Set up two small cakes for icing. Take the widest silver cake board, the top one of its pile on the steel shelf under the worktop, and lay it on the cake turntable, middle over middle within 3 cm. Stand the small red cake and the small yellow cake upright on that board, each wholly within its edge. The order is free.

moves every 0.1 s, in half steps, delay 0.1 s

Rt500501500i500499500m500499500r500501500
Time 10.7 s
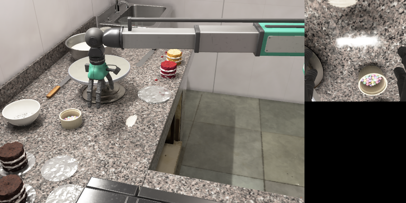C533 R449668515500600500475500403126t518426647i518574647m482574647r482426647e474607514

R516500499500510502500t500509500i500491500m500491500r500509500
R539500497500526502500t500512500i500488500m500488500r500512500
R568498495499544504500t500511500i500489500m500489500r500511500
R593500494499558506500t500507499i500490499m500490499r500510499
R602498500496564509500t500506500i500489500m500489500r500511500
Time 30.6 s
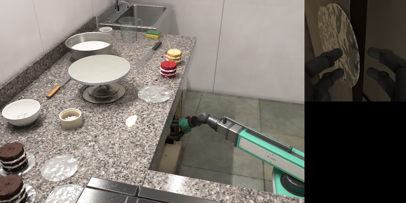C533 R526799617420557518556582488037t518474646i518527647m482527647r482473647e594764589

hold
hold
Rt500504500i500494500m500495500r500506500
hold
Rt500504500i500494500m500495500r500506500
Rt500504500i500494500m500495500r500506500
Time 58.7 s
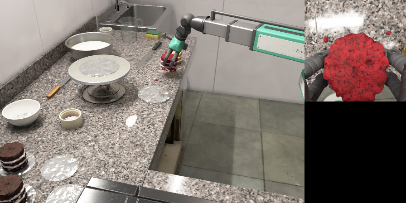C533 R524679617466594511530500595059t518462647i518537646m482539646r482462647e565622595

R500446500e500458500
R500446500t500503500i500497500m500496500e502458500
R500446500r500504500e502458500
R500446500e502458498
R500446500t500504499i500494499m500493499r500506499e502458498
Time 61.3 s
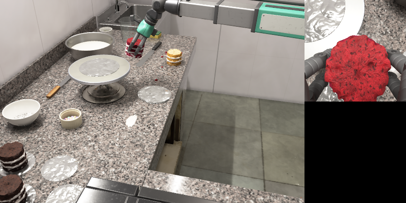C533 R477651595450586508515500599059t518462647i518538647m482540647r482462647e531598579

R397498453500488500500m500497500
R397500451500488500500
R397500451500490502500
R399500452500490502500t500504499i500494499m500494499r500506499
R408500458500490500500t500505499i500493499m500493499r500507499
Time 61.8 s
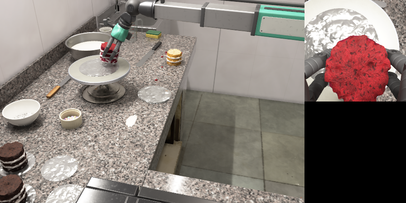C533 R448651581449586503505500600060t518462647i518538647m482541647r482461647e503598571

R423502467500492498500m500492499
R449506480499496494500i500495499m500494499r500506499
R473510495498500487500t500503500m500495500r500505500
R484512499499500485500t500502500i500497500m500496500r500504500
R486512499501500486500m500497500
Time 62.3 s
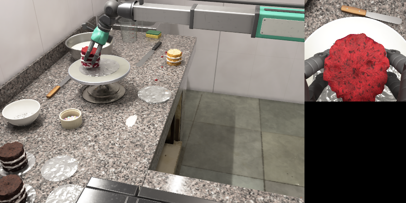C533 R431652573454589500500500600058t518463647i518537646m482539646r482462647e483598566

R492512500500500488500r500503499
R496508499500500490500i500497500
R500506500500500492500t500502500
R500506500500500492500
Rr500504500
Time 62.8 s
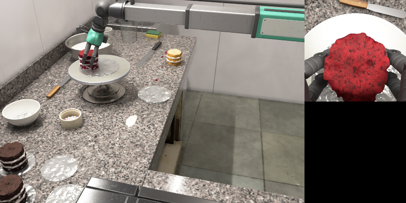C533 R429655573464593500500500600060t518462647i518538647m482540647r482461647e475598566

Rt500504499i500494499m500494499r500506499
Rt500505499i500493499m500493499r500507499
hold
Rt500503500i500495500m500495500r500505500
Rt500496501i500503501m500502501r500498501
Rt500484501i500515501m500514501r500485501
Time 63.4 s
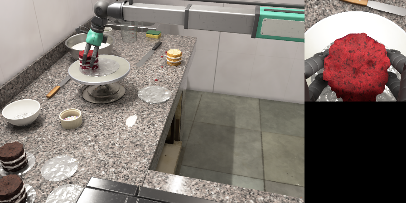C533 R429656573466594500500500600059t518462647i518537647m482540647r482462647e473598566

Rt500478500i500522500m500520500r500479500
Rt500482499i500519499m500518499r500481499
Rm500510499
hold
Rr500499500
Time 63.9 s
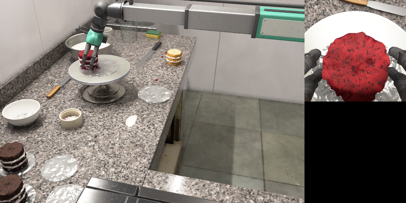C533 R429656573466594500500500600105t518439647i518560647m482561647r482439647e473598566

hold
hold
R500498500500500502500
R506492499500500512500
R514482501500500522500
R520474500501500529500
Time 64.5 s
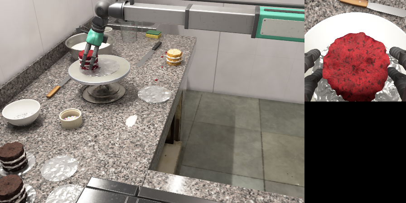C533 R429655573463593500500500600106t518439646i518561647m482561647r482439647e476598566

R522468500502500533500
R527462499501500535500
R532458504499500535500
R542460514500502531500
R554466527501504525500
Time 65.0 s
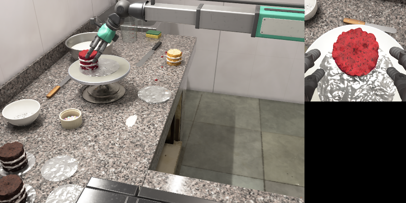C533 R436644574435576500500500600106t518439646i518561647m482561647r482439647e503598566

R566472539500504518500
R576478551499506514500
R580484560500508510500
R585490566501510506500
R588494570501510504500
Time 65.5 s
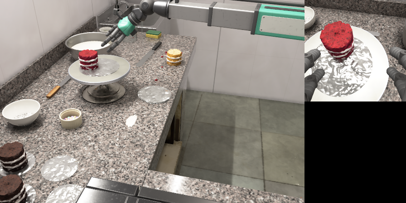C533 R454638586424565504505500600106t518439646i518561647m482561647r482439647e523598573

R590496573502510502500
R589498575500512502500
R589500575500512500500
R591502575500510500500
R591502575500510500500
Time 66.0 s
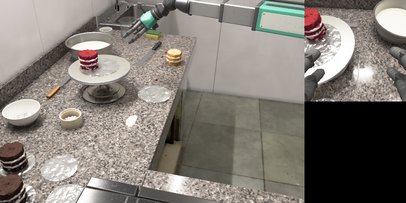C533 R479637607424563512515500599106t518439646i518561647m482561647r482439647e547598586

R591502575500512498500
R591502575500512500500
R593500575500512500500
R591500575500512500500
R592502573502510498500
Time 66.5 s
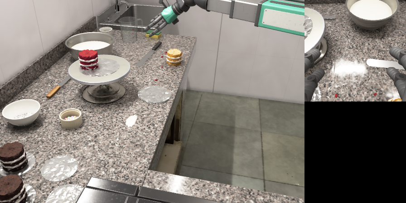C533 R504637628425563519525501597106t518439646i518561647m482561647r482439647e569598600

R592502573500510498500
R588500572500510500500
R581500565500510500500
R564502549500508500500
R542502533500506498500
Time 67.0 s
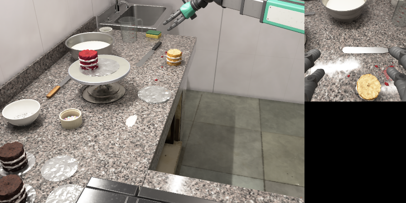C533 R529637648427563526534501594106t518439646i518561647m482561647r482439647e590598613

R519500516
R505500505
hold
hold
hold
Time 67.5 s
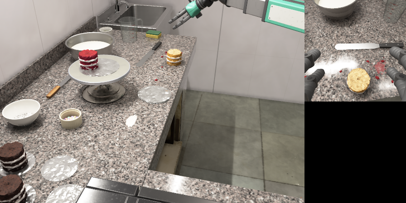C533 R535637653428564528537500593106t518439646i518561647m482561647r482439647e594598616

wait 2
R498498500
hold
R500500500502500502500
hold
R500500500500500500500
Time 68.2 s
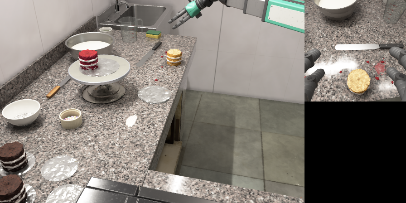C533 R535637653428563529537500593106t518439646i518561647m482561647r482439647e594598615

R500502500
R500514500e498512500
R500528500e500528500
R500540500e498538500
R500550500e496542501
R500556500e494544501
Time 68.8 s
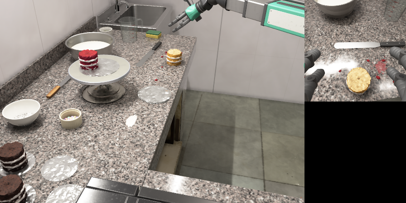C533 R535642653428563528537500593106t518439646i518561647m482561647r482439647e594603615

R500554500e496544501
R500552500e498542502
R500548500e500542500
R500548500e500542500
R500550500e500542500
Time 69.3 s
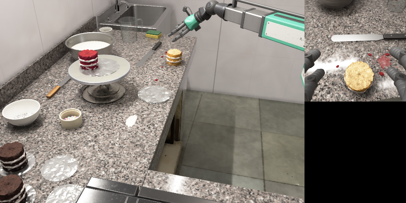C533 R535656653429565528537500593106t518439646i518561647m482561647r482439647e593616616

R500550500e498542500
R500550500e498542500
R500548500e500542500
R500544500e502542498
R500532500e505538497
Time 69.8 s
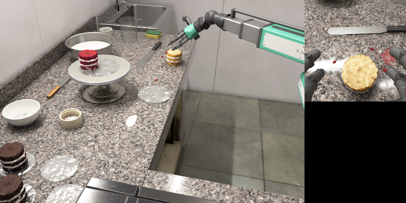C533 R535669653429565528537500593106t518439646i518561647m482561647r482439647e594631616

R500518500e502522498
hold
hold
hold
hold
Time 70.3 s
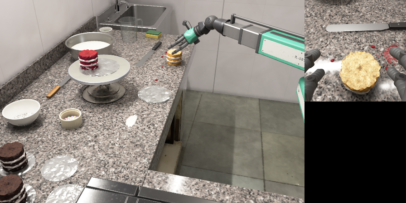C533 R535673653428563529537500593106t518439646i518561647m482561647r482439647e594634615

R505512507496500491500
R508526512493500484500
R502534513492500480500
R497536506492500478500
R495534503490500476500
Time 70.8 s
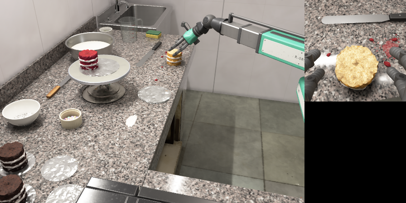C533 R535679655436573525537500593106t518439646i518561647m482561647r482439647e589634620

R497532504490500476500
R498530502490500476500
R498528500490500476500
R498526500490500476500
R500524500490500478500
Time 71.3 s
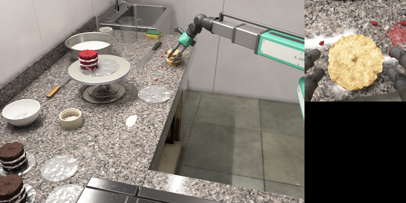C533 R535687655453586519537500593106t518439646i518561647m482561647r482439647e580634624

R500518500492500480500
R500512500495500485500
R500506500498500491500
hold
hold
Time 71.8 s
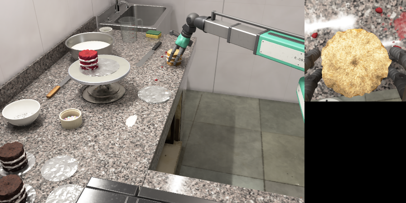C533 R536691655467593514537499593106t518439646i518561647m482561647r482439647e572634628

R496500501
R491500502
R491500502
hold
hold
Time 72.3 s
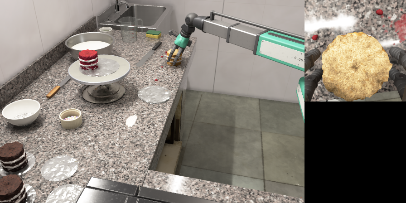C533 R534691655467594513537500593106t518439646i518561647m482561647r482439647e571634628

hold
Rt500509500i500492500m500492500r500508500
Rt500513500i500488500m500488500r500512500
Ri500488500m500489500r500512500
Rt500506500i500488500m500488500r500512500
Rt500503500i500488500m500488500r500512500
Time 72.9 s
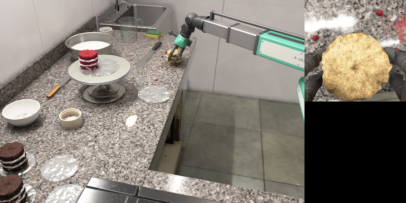C533 R534691655467593513537499593080t518452647i518548647m482548647r482453647e571634628

Rt500504500i500495500m500490500r500505500
Rt500506500i500495500m500495500r500505500
Rt500508500i500495500r500505500
Rt500503500m500497500
Rt500505500r500505500
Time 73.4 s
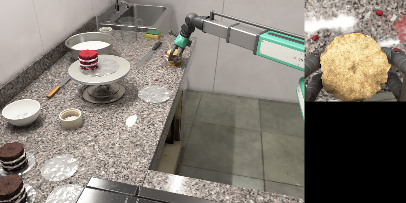C533 R534691655467593513537500593070t518458647i518544647m482541647r482458647e571634628

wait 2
Rt500504500
Rt500503500m500495500
Rt500505499i500492499m500492499r500508499
hold
Rt500506499i500492499m500492499
Rt500506500i500492500r500507500
Rm500492500
Rt500506500i500492500
Rm500492499r500507499
R500496500t500506499i500492499
R500488500i500493499r500506499e500486502
